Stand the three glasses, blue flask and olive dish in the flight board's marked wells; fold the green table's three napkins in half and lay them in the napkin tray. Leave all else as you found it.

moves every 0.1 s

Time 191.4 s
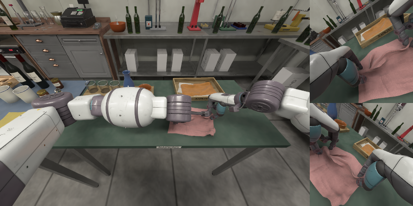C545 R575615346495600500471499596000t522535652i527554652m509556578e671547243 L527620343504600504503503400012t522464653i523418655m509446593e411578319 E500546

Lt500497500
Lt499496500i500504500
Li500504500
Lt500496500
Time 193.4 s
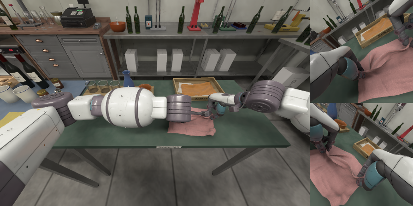C545 R575615346495600500471499596000t522535652i527554652m509556578e671547243 L527620343504600504503503400000t521452655i525433656m509446589e411578319 E500546

Lm500500496
Lm500500496
Lm500500496
Lm500500496
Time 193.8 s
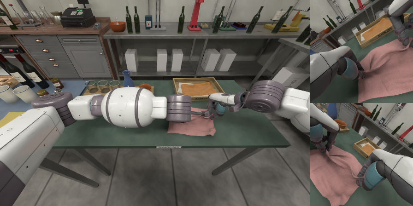C545 R575615346495600500471499596000t522535652i527554652m509556578e671547243 L527620343504600504503503400000t521451655i525433656m509446584e411578319 E500546

Lm500500496
Lm500499497
hold
Lm500498499
Lm500499499
hold
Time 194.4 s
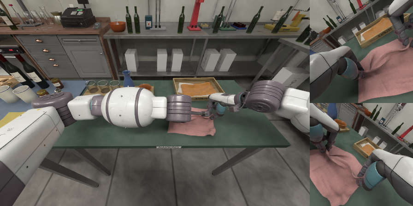C545 R575615346495600500471499596000t522535652i527554652m509556578e671547243 L527620343504600504503503400000t521451655i525433656m509444579e411578319 E500546

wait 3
R500496500500502500500 L501493500499500500500t502482494i503516494
R500493500500503500500 L503486501i503517494
R500491500500506500500 L503484501499500500500t502482494
R500493500499509500500 L502488500499500500500
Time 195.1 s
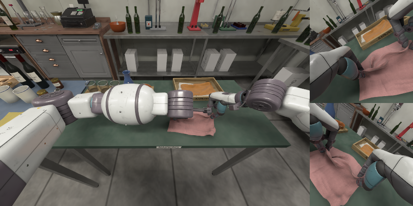C545 R575613346495600500476499597000t522535652i527554652m509556578e671547244 L527616343504600502503502400000t521450654i525432656m509444579e412576320 E500546

R499493500499511500500 L501489500499500500500
R499494500500511500500 L501490500499500500500
R499494500500511499500 L502490500499500500500
R499494500499510499500 L502489500499500500500
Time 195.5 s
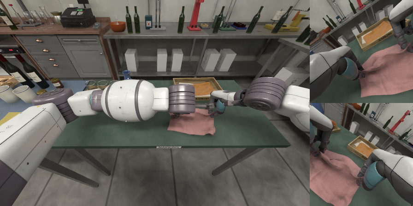C545 R575611346495600500491500600000t522535652i527554652m509556578e670548246 L528612343505600501503501400000t521450654i525432656m509444579e413575321 E500546

R499494500499509500500 L501491500e501493503
R499496500500507500500 L500494500499500500500
L500497500
R500499500
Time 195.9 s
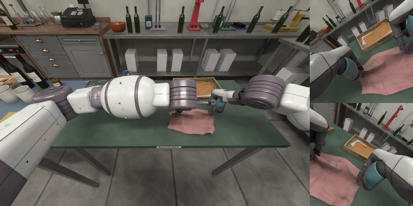C545 R575609346495600500501500600000t522535652i527554652m509556578e669548248 L528609343505600500503500400000t521450654i525432656m509444579e413573322 E500546

hold
hold
hold
R500491500 L500490500
R500479500 L500478500
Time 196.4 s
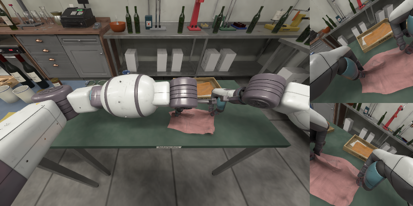C545 R575606346495600500501500600000t522535652i527554652m509556578e669548248 L528606343505600500503500400000t521450654i525432656m509444579e413573322 E500546

R500463500 L501463501e502468510
R501454502 L502454503e500441515
R506451511 L506451511e504433515
R513458521 L512457522e511452511
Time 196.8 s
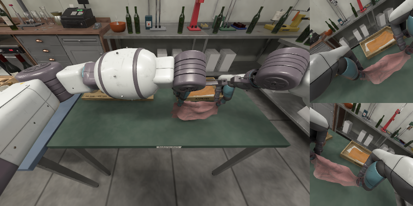C545 R576588349495600501501500600000t522535652i527554652m509556578e670544249 L530588346505600501504500400000t521450654i525432656m509444579e414553327 E500546

R521474534499499500500 L521473535e519477508
R526490544 L527489545e525490507
R529498549500499500500 L529498550e527494507
R529499549501498500500 L530499550e530494507
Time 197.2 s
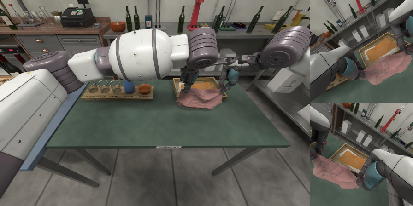C545 R586583366495600499499501600000t522535652i527554652m509556578e668543254 L540583363504600499503499400000t521450654i525432656m509444579e424546330 E500546

R530498548e493501518 L530498549
R529498547501499499500e492500520 L529499548
R526503544501499499500e492502519 L525504546502500500500
R521511540 L520511542
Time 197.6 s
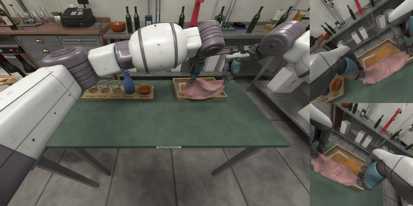C545 R597584385496600498497501600000t522535652i527554652m509556578e664545263 L551583383503600499503499400000t521450654i525432656m509444579e437544333 E500546

R512519532 L512519533
R504524524 L505525524
R499525521 L499526521
R499523522 L498525521
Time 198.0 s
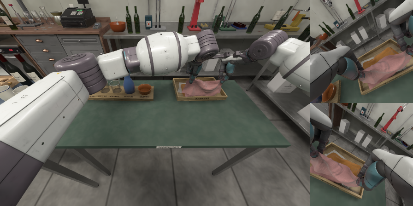C545 R599593395496600499497501600000t522535652i527554652m509556578e661548269 L553593394503600500503499400000t521450654i525432656m509444579e442548333 E500546

R499521525 L499523524e503510499
R499522525 L500522525e505508499
R499521526 L500521525e506508499
R500520526 L499521524e507509499
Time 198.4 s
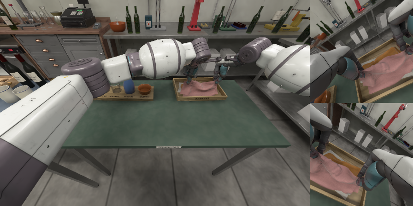C545 R599601406496600499497501600000t522535652i527554652m509556578e656552277 L553601404504600500503500400000t521450654i525432656m509444579e444552332 E500546

R499520525 L499521524e508509499
R499520525 L499520525e510509499
R499520525 L499521525e511508499
R499520525 L499521524
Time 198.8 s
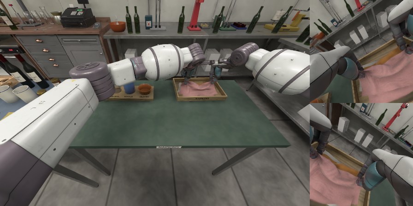C545 R598609416496600499497501600000t522535652i527554652m509556578e650556284 L552610414504600500503499400000t521450654i525432656m509444579e449555332 E500546

R499518523 L500519521
R500514518 L500515517
R500507510 L499508510
R500502503
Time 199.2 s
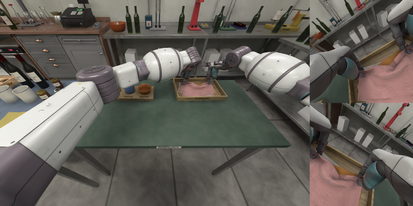C545 R598615422496600499497501600000t522535652i527554652m509556578e645559290 L552615420504600500503500400000t521450654i525432656m509444579e453558331 E500546

R500499500
hold
hold
hold
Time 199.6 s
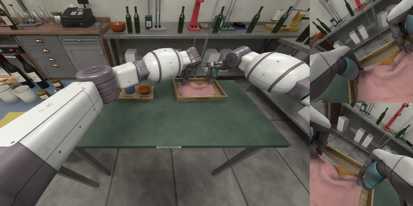C545 R598614422496600499497501600000t522535652i527554652m509556578e645559290 L552615420504600500503500400000t521450654i525432656m509444579e452558332 E500546

hold
hold
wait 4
R501500502 L502500495
R503500504e499496502 L503499489
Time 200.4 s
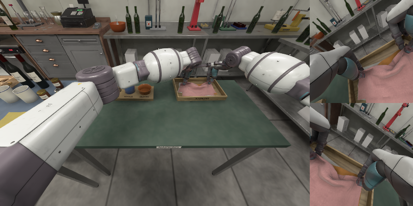C545 R599614423496600499497501600000t522535652i527554652m509556578e645559290 L553615418504600500503500400000t521450654i525432656m509444579e452558331 E500546

R504500506 L504499485
R504499506 L504499486
R503501505 L504500486
R503501505 L504499488
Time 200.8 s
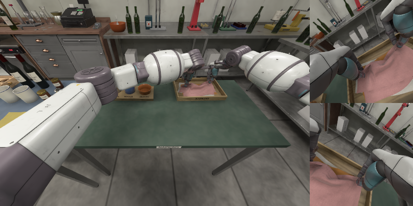C545 R600614425496600499497501600000t522535652i527554652m509556578e644558291 L554615413504600501503501400000t521450654i525432656m509444579e451559331 E500546

R502501503 L502499492
hold
L500500500
R500500500
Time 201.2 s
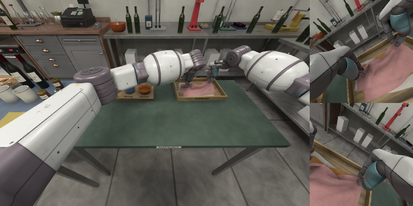C545 R600614426496600499497501600000t522535652i527554652m509556578e644558292 L555614411504600500503500400000t521450654i525432656m509444579e450559331 E500546

hold
hold
Lt501487495i502514495m500500501
Lt501504499i500497499m500501506
Lt500524500i497478500m500501511
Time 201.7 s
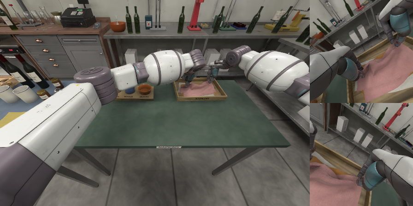C545 R600614426496600499497501600000t522535652i527554652m509556578e644558292 L555614411504600500503500400000t521451654i524431656m509445580e450559331 E500546

Lt500530499i497476499m500499509
Lt500526499i497475499
Lt500513499i499488499m500500503
Lm500500502
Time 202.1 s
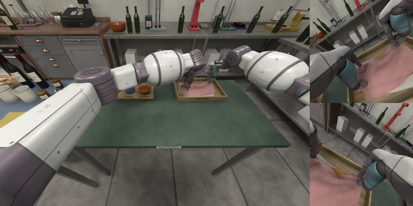C545 R600614426496600499497501600000t522535652i527554652m509556578e644558292 L555614411504600500503500400036t521481653i521403655m509445590e450559331 E500546

Lt500501500m500501503
hold
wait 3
L500497501
L500492502e500493501
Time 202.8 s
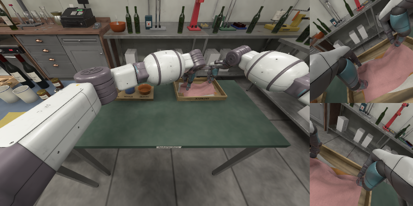C545 R600615426496600499497501600000t522535652i527554652m509556578e644558292 L555614411504600500503500400037t521481653i522403655m509445593e450559331 E500546

L497490502502500500500e496491502
L493491501506500501500
L488495499510500501500
L487496498511500501500
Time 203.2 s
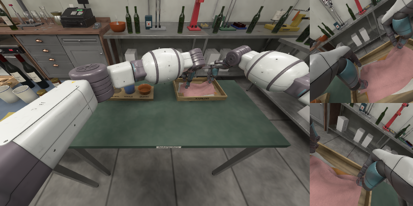C545 R600615426496600499497501600000t522535652i527554652m509556578e643558292 L552610412503600508503508400037t521481653i522403655m509445593e446556332 E500546

L485498498512499502500
L487498497512499502500
L488500498511499502500
L490502498508500502500
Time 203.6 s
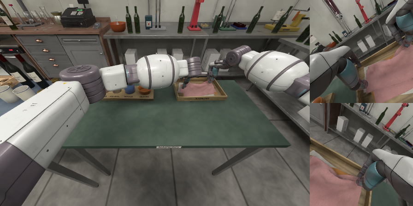C545 R600614426496600499497501600000t522535652i527554652m509556578e644558292 L547609412500597524504524403037t521481653i522403655m509445593e439557331 E500546

L493503499505500501500
hold
L500501500501500500500
hold
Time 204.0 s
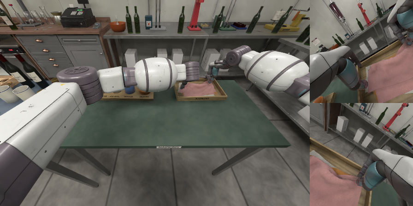C545 R601614426496600499497501600000t522535652i527554652m509556578e644558292 L545610412499596529504529404037t521481653i522403655m509445593e437558331 E500546

L500500500
L499504501
L498509502
L498514503
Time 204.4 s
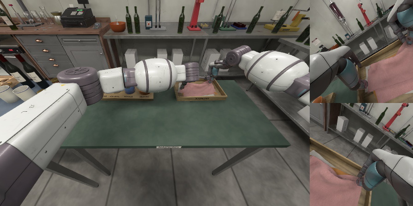C545 R600614426496600499497501600000t522535652i527554652m509556578e644558292 L544612412499596529504529405037t521481653i522403655m509445593e437559331 E500546

L499514502
L500511501
L500506500
L500503500
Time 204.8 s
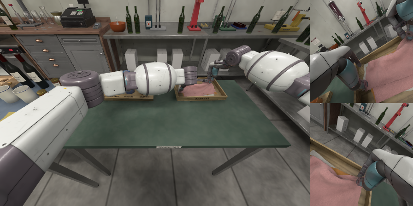C545 R600614426496600499497501600000t522535652i527554652m509556578e644558292 L544616413499596529504529404037t521481653i522403655m509445593e437562330 E500546

L500502500
L500502500
L500502500
L500502500
hold
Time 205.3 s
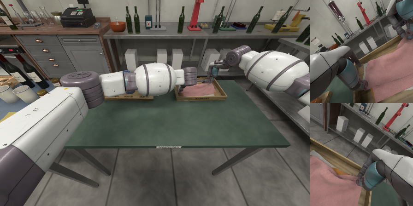C545 R600614426496600499497501600000t522535652i527554652m509556578e644558292 L544617413499596529504529404036t521481653i522403655m509445593e438562330 E500546

L500502500
hold
Lt500501500
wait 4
L500503501
Lt501502501
hold
hold
L501503498
L502502493
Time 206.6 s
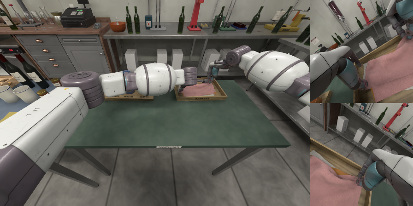C545 R600614426496600499497501600000t522535652i527554652m509556578e644558292 L544617413499596529504529404036t521480654i522403655m509445593e438563330 E500546

L503502489
L503502487t501504500
L503502486t500504500
L503502486
